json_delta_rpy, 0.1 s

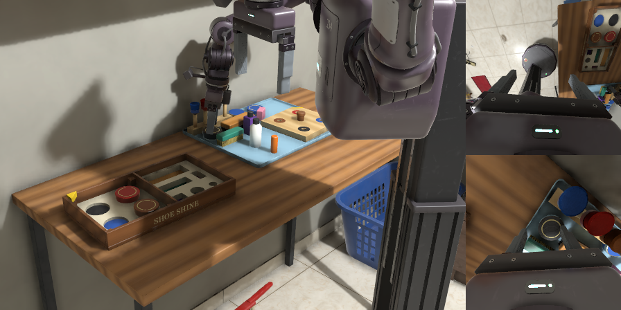R 349 -512 49, 12 2 -99, -14 -99 -4, 68. L 271 131 418, 0 0 -100, 52 -85 0, 110. Base. Camera 366 1067 734, -5 -89 -44, -100 5 1

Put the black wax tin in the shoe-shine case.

{"right": {"position": {"x": -0.6, "y": -4.5, "z": -2.3}, "rotation": {"roll": -0.7, "pitch": -1.3, "yaw": -0.5}}}
